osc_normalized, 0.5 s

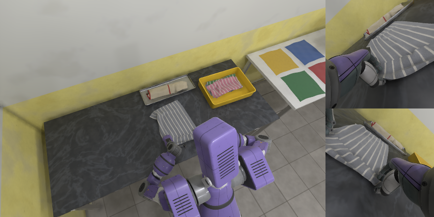R 385 -176 19, 3 0 -100, 100 0 3, 26, tips 15 27 124, 21 67 125, 4 68 125, -12 65 121. L 421 64 22, 3 0 -100, -100 -1 -3, 26, tips 15 -26 124, 21 -68 125, 4 -66 125, -12 -67 122. Base. Camera 49 266 1308, 45 -19 -87, -38 -92 0

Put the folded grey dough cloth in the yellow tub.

[0.003, 0.000, 0.084, 0.000, 0.000, 0.000, 0.18, 0.000, -0.046, 0.000, 0.000, 0.051, -0.001, 0.000, 0.048, -0.001, 0.001, 0.051, -0.001, 0.003, 0.000, 0.078, 0.000, 0.000, 0.000, 0.18, 0.000, 0.041, 0.001, -0.001, -0.043, 0.002, 0.000, -0.049, 0.000, 0.000, -0.056, 0.001, 0.000, 0.000, 0.000]
